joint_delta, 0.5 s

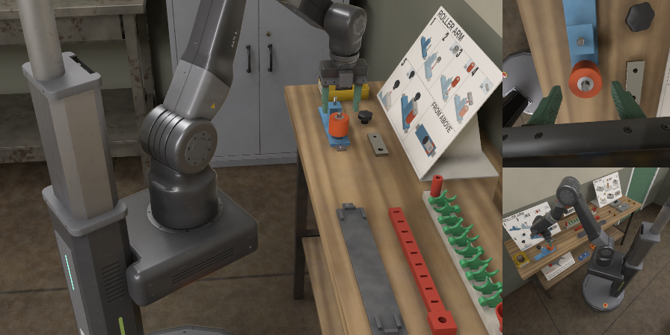R joints -12 37 90 0 53 -46, 541 35 98, 0 0 -100, 85 -53 0, 66. Torso joints 473. Base. Camera -466 -988 888, 48 67 -56, 81 -59 -2

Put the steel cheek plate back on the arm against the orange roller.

R577539411500552423488 B500500500
